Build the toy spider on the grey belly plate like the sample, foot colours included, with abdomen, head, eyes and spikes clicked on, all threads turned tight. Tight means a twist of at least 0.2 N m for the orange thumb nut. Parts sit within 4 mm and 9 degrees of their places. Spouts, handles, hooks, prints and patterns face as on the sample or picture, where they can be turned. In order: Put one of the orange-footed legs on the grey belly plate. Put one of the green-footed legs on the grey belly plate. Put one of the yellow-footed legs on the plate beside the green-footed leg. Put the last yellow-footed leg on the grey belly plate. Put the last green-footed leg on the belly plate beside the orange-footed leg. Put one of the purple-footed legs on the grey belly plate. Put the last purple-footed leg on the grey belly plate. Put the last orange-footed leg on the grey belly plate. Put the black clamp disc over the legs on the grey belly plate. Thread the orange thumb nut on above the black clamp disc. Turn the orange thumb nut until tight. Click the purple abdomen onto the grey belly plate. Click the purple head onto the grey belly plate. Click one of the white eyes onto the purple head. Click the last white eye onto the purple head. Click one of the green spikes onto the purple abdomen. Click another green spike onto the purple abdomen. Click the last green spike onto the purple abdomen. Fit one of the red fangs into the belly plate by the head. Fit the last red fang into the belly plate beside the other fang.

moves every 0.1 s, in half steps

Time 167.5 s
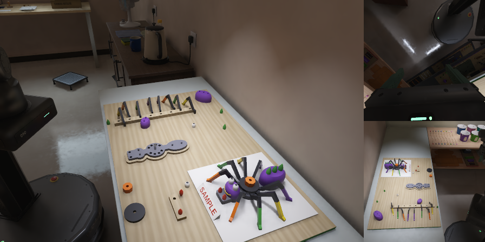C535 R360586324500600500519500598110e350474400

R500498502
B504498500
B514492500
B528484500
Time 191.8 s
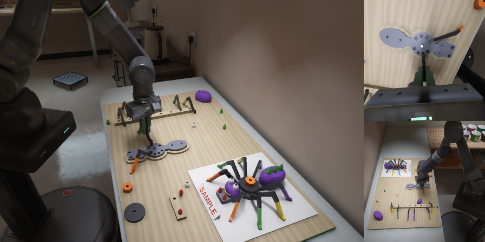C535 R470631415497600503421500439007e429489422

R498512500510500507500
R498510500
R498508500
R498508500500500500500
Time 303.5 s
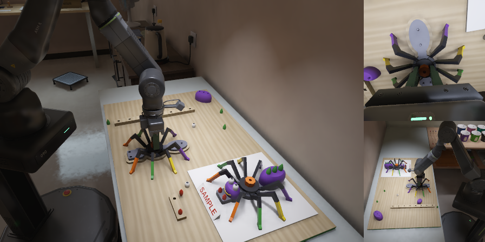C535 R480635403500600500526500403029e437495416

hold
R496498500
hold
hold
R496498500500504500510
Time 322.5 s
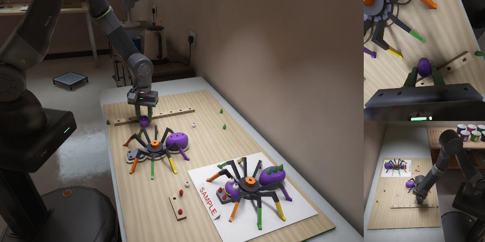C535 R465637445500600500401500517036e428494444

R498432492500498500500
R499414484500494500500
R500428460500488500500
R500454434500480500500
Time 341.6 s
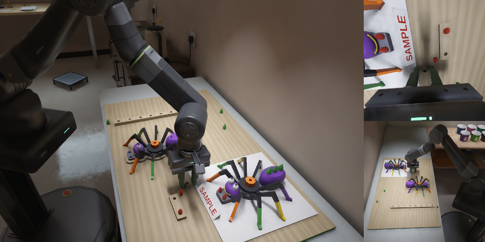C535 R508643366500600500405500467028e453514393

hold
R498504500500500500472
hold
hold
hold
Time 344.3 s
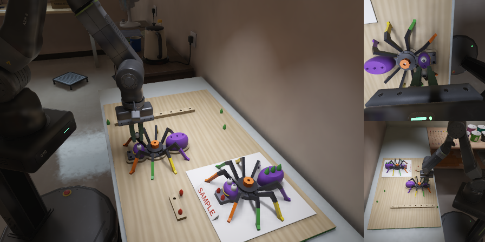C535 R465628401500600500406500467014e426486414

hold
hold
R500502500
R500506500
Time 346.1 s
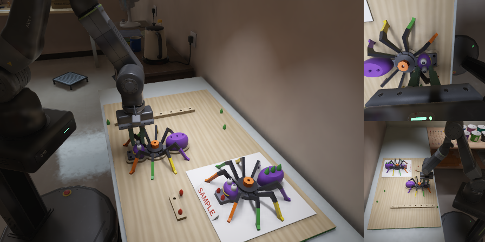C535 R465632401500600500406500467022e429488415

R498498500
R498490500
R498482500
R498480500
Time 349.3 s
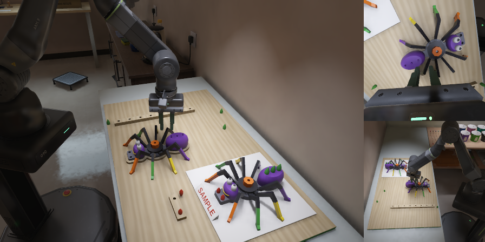C535 R489624413500600500400500497023e433492420

R595498549500536500500
R595498547500536498500
R595500547500536498500
R597500547502536498500
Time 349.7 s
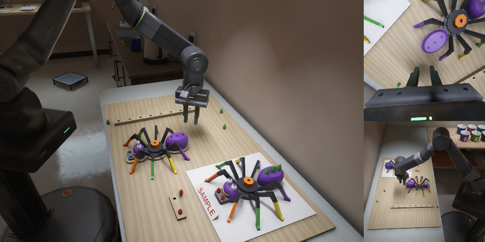C535 R514624425500600500404500528027e443502426

R597498547502536500500
R595500547500534500500
R595506547500534498500
R591522545500534498500
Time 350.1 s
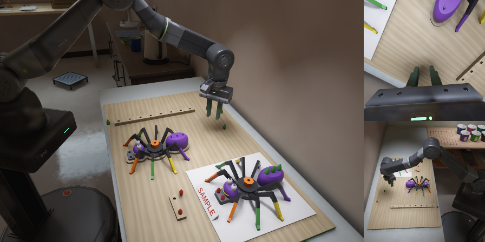C535 R535625436500600500415500553027e454517432

R582540539500532500500
R560544529502522498500
R535534516502514498500
R514514507
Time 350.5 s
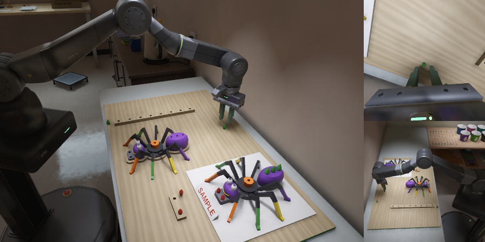C535 R547634442499600500424500565027e463535436

hold
hold
hold
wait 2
R498498496
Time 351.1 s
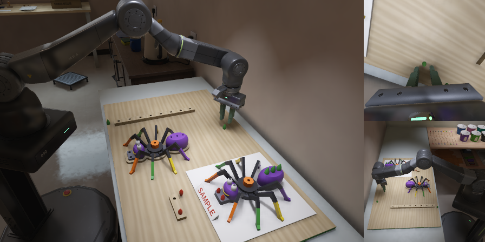C535 R547634442500600500424500565027e463536436

hold
hold
hold
R498516496
R498534496
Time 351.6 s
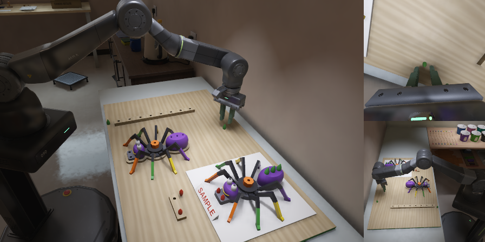C535 R547636441500600500424500565027e464537436

R498540496
R498534498
R498520498
R498504500
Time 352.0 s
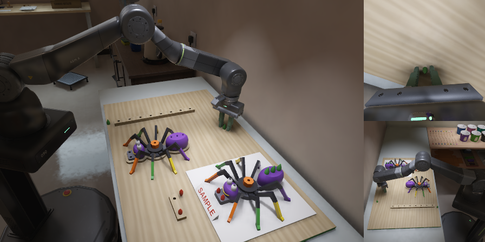C535 R547643441500600500424500565027e465541436

hold
R496498498500500500473
hold
R498498498
hold
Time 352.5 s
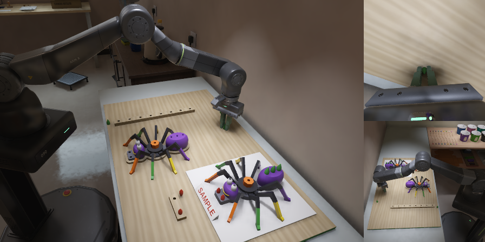C535 R547643441500600500424500565013e465541436

hold
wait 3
R496480498
R492460494500502500500
R473432483500506500500
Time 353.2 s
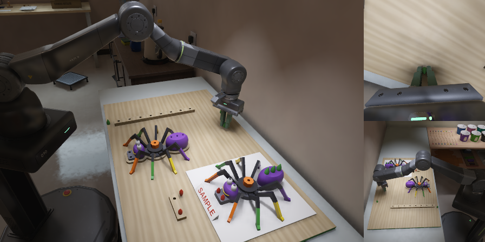C535 R547639441500600500425500566013e464538435

R452418471500508500500
R431432456500512500500
R415462445500518500500
R409482441500518500500
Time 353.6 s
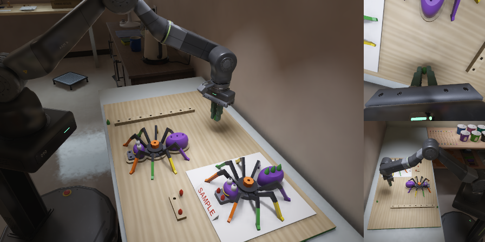C535 R533626432500600500431500573013e454517430

R407492441500518500500
R407498441500518502500
R407500441500518502500
R411500443500518500500
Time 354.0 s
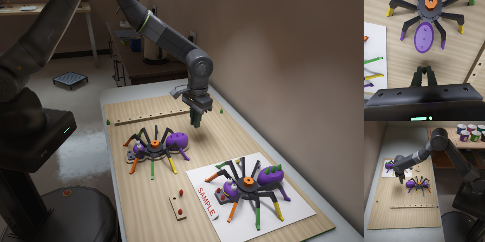C535 R512625419500600500442500582013e445503423

R419498448500516500500
R440498461498512502500
R463500476498508502500
R481500489
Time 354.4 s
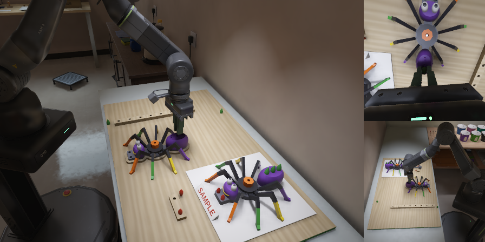C535 R499625410500600500450500587013e439497419

hold
hold
hold
hold
R500504500
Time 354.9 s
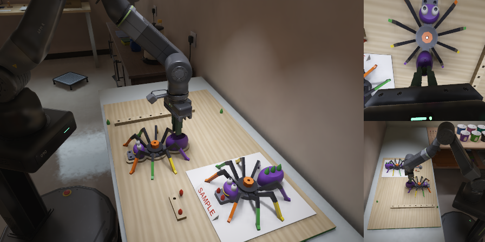C535 R498625410500600500451500587013e439496419

R500506500
R498508500
R498508500
R498508500
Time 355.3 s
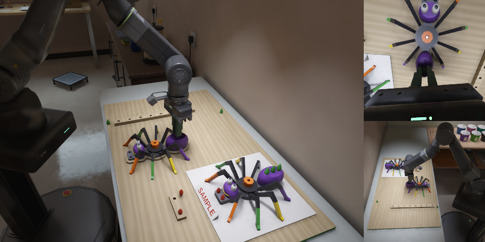C535 R498627410500600500451500587013e440497419

R498506500
R498504500
hold
hold
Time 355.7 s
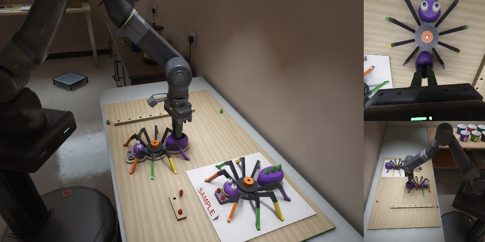C535 R498629410500600500451500587013e441498419

hold
R498500498
R498500498500500500510
R498500500500500500508
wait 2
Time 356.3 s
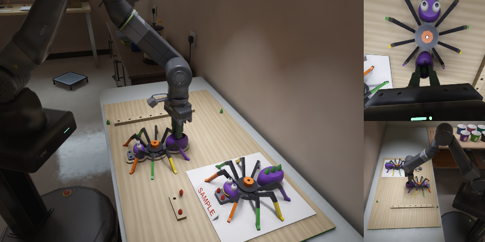C535 R498629410500600500451500587022e441498419

R498496498
R498486498
R498476500
R498470500
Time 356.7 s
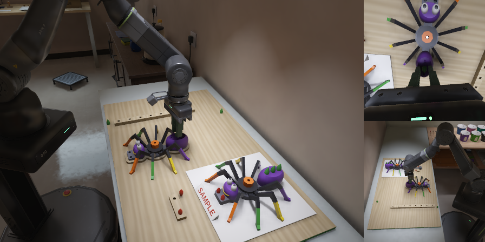C535 R498626410500600500451500587021e439497419

R498472500
R498482498
hold
hold
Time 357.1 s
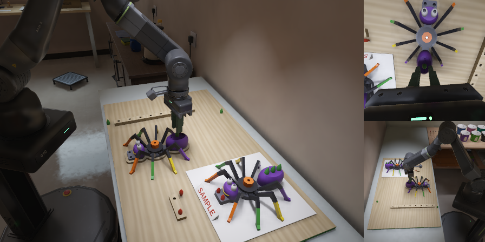C535 R498623410500600500451500587021e437495419

R498500500500500500480
hold
hold
hold
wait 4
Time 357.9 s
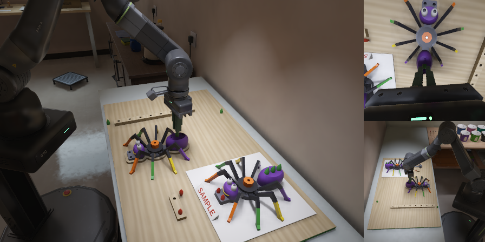C535 R498623410500600500451500587000e437495419

hold
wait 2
R498504500
R498512500
R498516500
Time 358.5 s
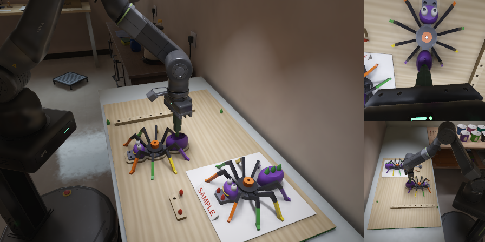C535 R498624410500600500450500587000e438496419

R498520498
R498526498
R498530500
R498532500
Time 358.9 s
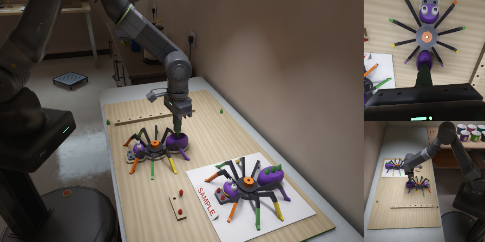C535 R498624410500600500450501587000e439496419

hold
hold
R498514498
R496496498
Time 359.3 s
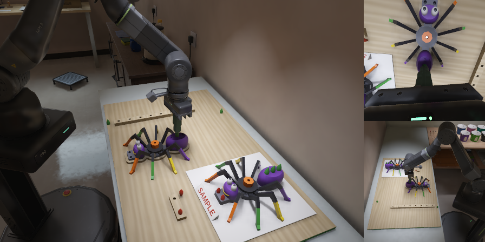C535 R498624410500600500450500587000e438496419

R494478500
R486462505
R465470516
R441488527
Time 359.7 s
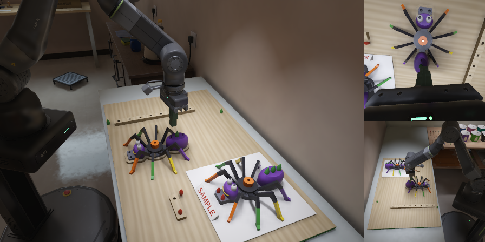C535 R493619412500600500451500587000e433492419

R420498538
R406500545500500500527
R400500546
R400498546
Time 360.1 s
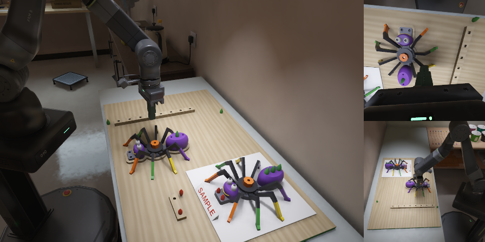C535 R473619422500600499451501587010e422485424

R402498547502500500500
R400500548
R400500546
R400500546500502500500
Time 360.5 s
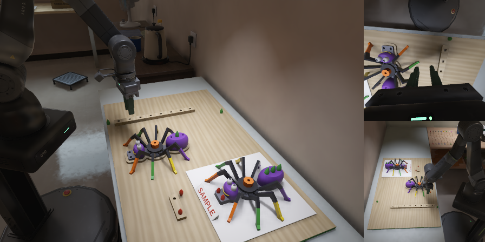C535 R451619433500600500451500587027e409479429

R400510548
R404524547
R416546541
R430564532
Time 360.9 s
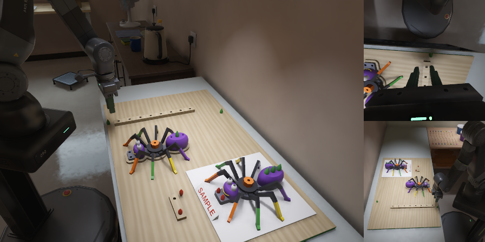C535 R431626443501600499451501587027e403479439

R455560521
R479540511
R492520502
hold
